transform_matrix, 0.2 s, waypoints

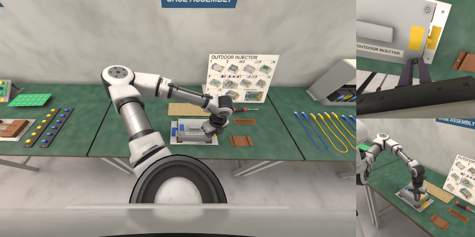R 529 -168 73, 0 0 -100, 39 -92 0, 14. Base. Head 0 55. Camera 242 0 631, 57 0 -82, 0 -100 0
matrix: 0.919 0.395 -0.001 0.529 0.395 -0.919 -0.004 -0.168 -0.003 0.003 -1.000 0.073; gripper: 0.014
base: 0.000 0.000 0.000
head: 0.001 0.960

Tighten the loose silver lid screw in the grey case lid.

matrix: 0.734 0.679 0.000 0.529 0.679 -0.734 -0.004 -0.168 -0.003 0.003 -1.000 0.073; gripper: 0.008
head: -0.001 0.959
